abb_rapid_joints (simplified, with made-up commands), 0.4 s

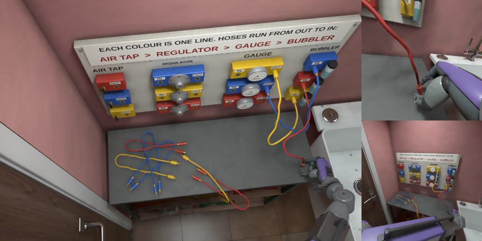R joints 55 71 97 57 -47 -44, 540 -432 35, 39 33 -86, 81 -56 15, 9, tips 15 27 122, 15 68 123, 6 36 87, -8 31 78, -19 32 70. Torso joints 687. Base. Camera 327 128 1277, 38 -9 -92, -24 -97 0
MoveAbsJ [54.8,71.4,96.6,57.1,-46.8,-43.9], v10, fine, tool0;
g_MoveTo 9.3;
Set_thumb [14.7,27.4,122.2];
Set_index [15.0,67.5,122.9];
Set_middle [6.0,35.9,86.9];
Set_ring [-8.3,31.1,77.9];
Set_little [-18.6,32.1,70.4];
Set_torso [686.5];
Set_base [0.0,0.0,0.0];

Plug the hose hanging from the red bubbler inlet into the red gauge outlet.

g_MoveTo 0.0;
Set_thumb [14.7,34.4,122.2];
Set_index [16.0,61.5,121.9];
Set_middle [6.0,36.0,87.1];
Set_ring [-8.3,31.0,77.6];
Set_little [-18.3,32.3,70.9];
